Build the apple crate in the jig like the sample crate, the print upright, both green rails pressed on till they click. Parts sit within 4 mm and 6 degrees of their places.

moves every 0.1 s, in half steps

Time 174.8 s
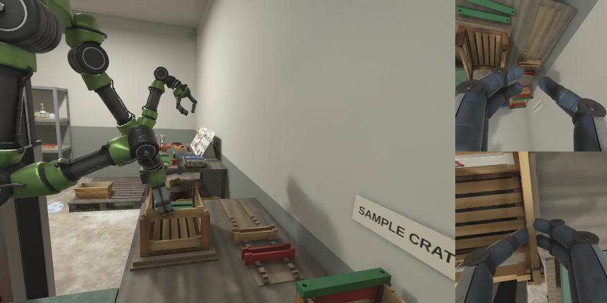C511 R456582416529596497524490403002t500491644i512511646m488510646e364551378 L450506545541585467586476545018t500518645i512483646m488483646e387540527

R496548498
R496566498
R497572496
R497566496t500525485
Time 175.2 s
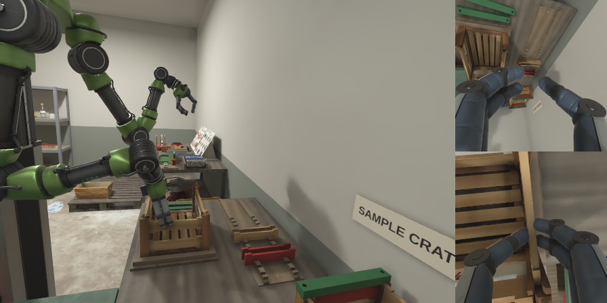C511 R456592416529596497524490403002t500491644i512511646m488510646e362550377 L450506545541585467586476545018t500518645i512483646m488483646e387540527

R498548499
R498532499
R498516499
hold
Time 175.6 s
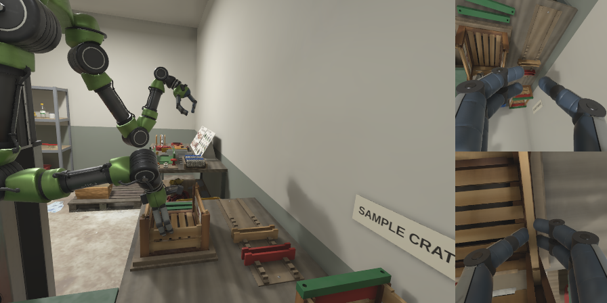C511 R456598416529596497524490403002t500491644i512510646m488510646e361550377 L450505545541585467586476545018t500518645i512483646m488483646e387540527

hold
Rt500520490i500481491m500481491
Rt500507497i500493497m500493497
Rt500499500i500501500m500501500
Rt500498500i500502500m500502500
Rt500497500i500503500m500503500
Rt500496500i500504500m500504500
R499500497t500494500i500504500m500504500
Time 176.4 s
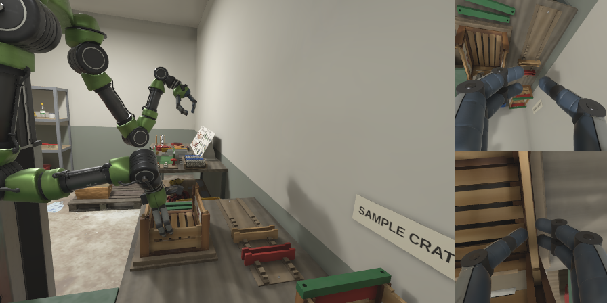C511 R456598416529596497524490403010t500487645i512514646m488514646e361550377 L450506545541585467586476545018t500518645i512483646m488483646e387540527

hold
Rm500502500
hold
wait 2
R499496497
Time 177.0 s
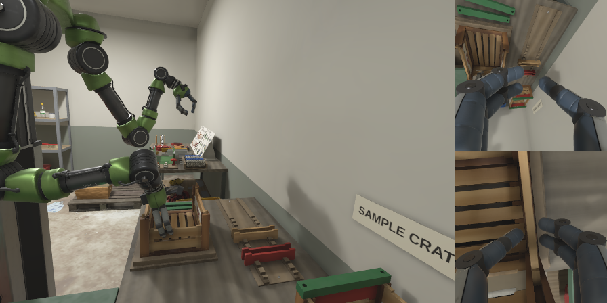C511 R456598416529596497524490403018t500482645i512517646m488517647e361550377 L450505545541585467586476545018t500518645i512483646m488483646e387540527

R498484499
R502470496502502501500
R518460487506506501500
R543458476509510500500
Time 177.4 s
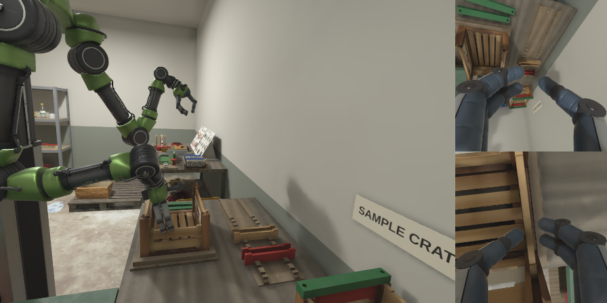C511 R458593415529596498522492403018t500482645i512517646m488517647e362550378 L450505545541585467586476545018t500518645i512483646m488483646e387540527

R571464462509514500500
R597470453508514502500
R613478448506512501500
R621484450506510501500
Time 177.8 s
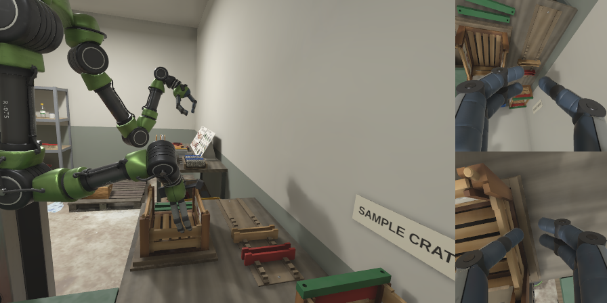C511 R475588408528596501514497401018t500482645i512517646m488517647e375553383 L450506545541585467586476545018t500518645i512483646m488483646e387540527

R624494461505510503500
R625504476
R627516493501504503500
R626528508t500500501
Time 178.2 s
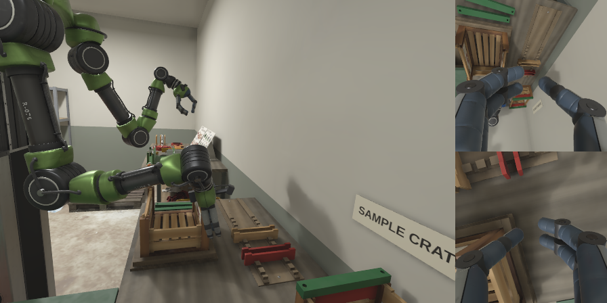C511 R494589404526597502511499401018t500482645i512517646m488517647e397552384 L450505545541585467586476545018t500518645i512483646m488483646e387540527

R624536520497500501500
R620542527496496500500
R619544533496492500500
R614548533496490498500
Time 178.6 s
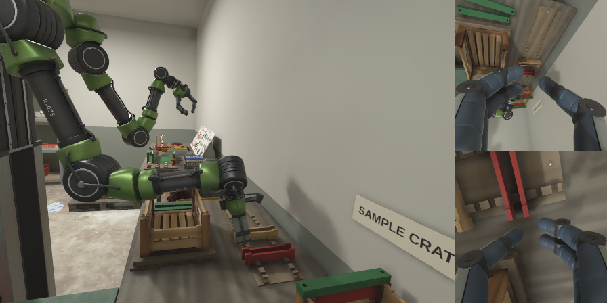C511 R516596408525597500512497401018t500482646i512517646m488517647e418547385 L450505545541585467586476545018t500518645i512483646m488483646e387540527

R603548532497488496500
R587548528496486495500
R560544519497486496500
R534538509497486496500
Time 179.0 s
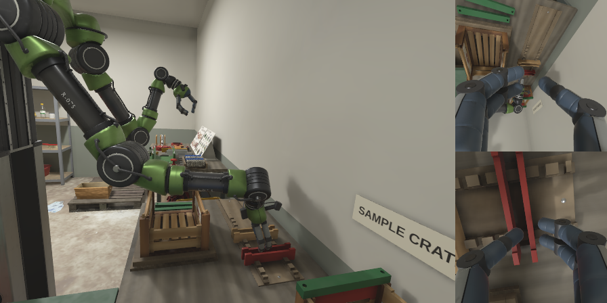C511 R533606414526597500521495402018t500482646i512517646m488517647e436537388 L450506545541585467586476545018t500518645i512483646m488483646e387540527

R511524504
R502510501
hold
hold
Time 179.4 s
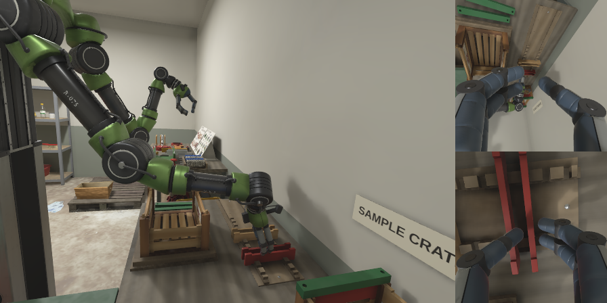C511 R534608414527596501524494403018t500482646i512517646m488517647e439535389 L450505545541585467586476545018t500518645i512483646m488483646e387540527

hold
R499514497502500501500t500502500i500498500m500498500
R500528496t500506498i500496499m500496499
R500532496t500502500i500498500m500498500
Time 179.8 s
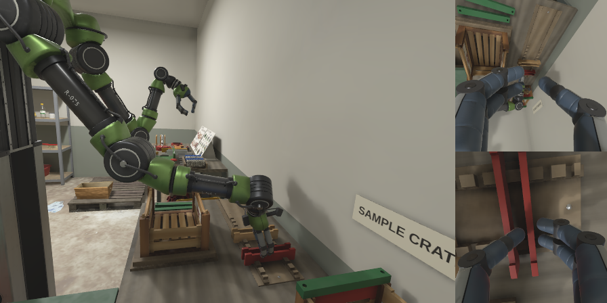C511 R535611414526597501524495403013t500485645i512515646m488515646e440534388 L450506545541585467586476545018t500518645i512483646m488483646e387540527

R499522497t500507498i500496499m500495499
R498510499t500499501i500500501m500500501
hold
hold
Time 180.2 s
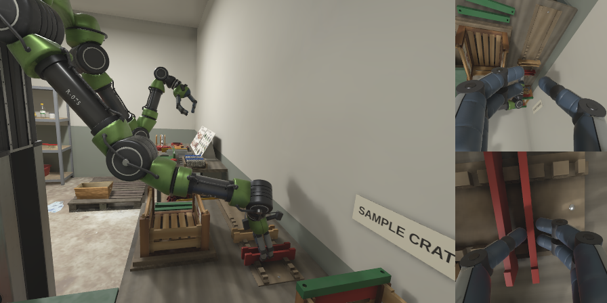C511 R535613414526596502524495403011t500486645i512514647m488514647e441533388 L450505545541585467586476545018t500518645i512483646m488483646e387540527

Rt500498500m500501500
hold
hold
hold
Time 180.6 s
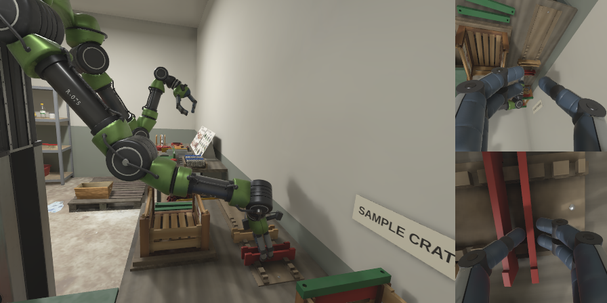C511 R535613414526596501524495403013t500484645i512515647m488514647e441533388 L450505545541585467586476545018t500518645i512483646m488483646e387540527

hold
Rt500504500i500495500m500496500
Rm500495500
Rt500505500i500494500m500495500
Rt500505500i500494500m500495500
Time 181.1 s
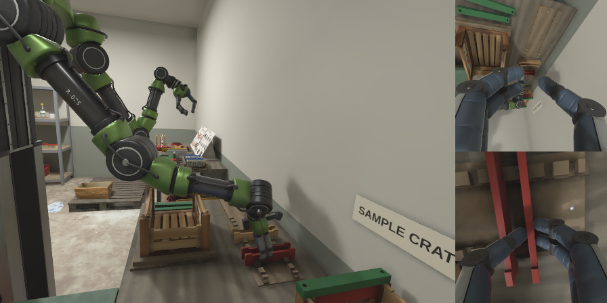C511 R535613414526596501524495403007t500487646i512511647m488511647e441533388 L450505545541585467586476545018t500518645i512483646m488483646e387540527

Rt500505498i500495498m500496498
Rt500516492i500487494m500487494
Rt500526484i500479488m500479489
Rt500529482i500477487m500477488
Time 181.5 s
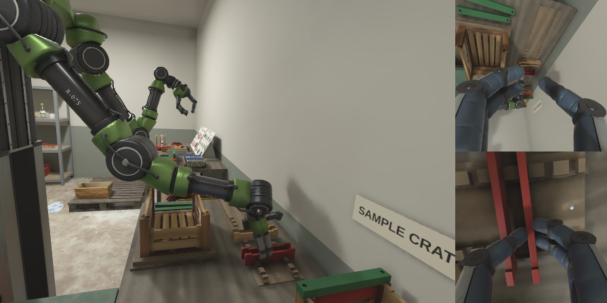C511 R535613414526596501524495403003t500489645i512509647m488510646e441533388 L450505545541585467586476545018t500518645i512483646m488483646e387540527

R498496499i500476487m500476488
R498484499i500475487
R496470498t500527484
R492456498
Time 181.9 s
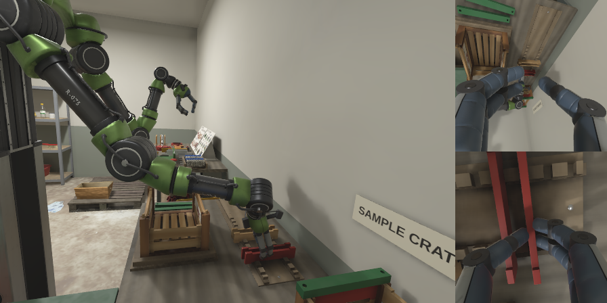C511 R535611414526596501524495403002t500490644i512510647m488510646e441534388 L450505545541585467586476545018t500518645i512483646m488483646e387540527

R485448498501502498500
R465442497501504498500
R439438494501504498500
R414434491501504498500
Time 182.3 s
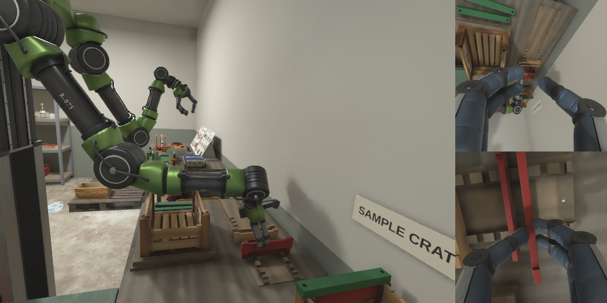C511 R530602413527596501522495403002t500490644i512510647m488510646e432539388 L450506545541585467586476545018t500518645i512483646m488483646e387540527

R398432490499504497500
R389434489499506497500
R385436489
R385440489501504498500
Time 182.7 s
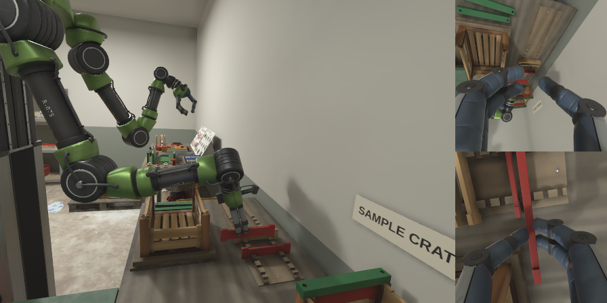C511 R512590411529596500519495402002t500490644i512510647m488510646e414548386 L450505545541585467586476545018t500518645i512483646m488483646e387540527

R384442491501504498500
R382444494501504498500
R380448498499504497500
R379454504499502497500
